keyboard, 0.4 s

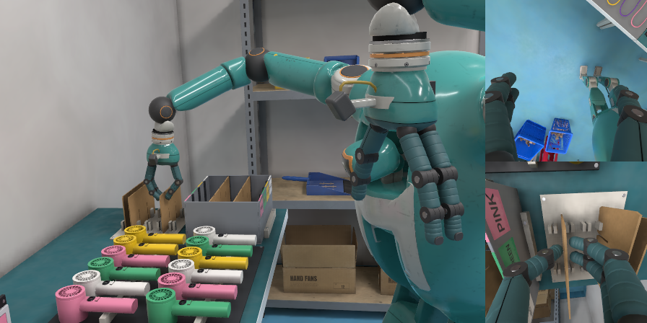R -239 394 1347, -8 100 3, -98 -8 16, 8, tips 0 -13 146, 12 12 146, -12 12 147. L 158 181 528, 0 100 0, -34 0 94, 126, tips 0 75 145, 12 -74 147, -12 -74 147. Base. Camera 497, -1 23 97, 100 5 0

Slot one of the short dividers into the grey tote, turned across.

R> x8 thumb 0 7 0 index 0 -6 0 middle 0 -7 0
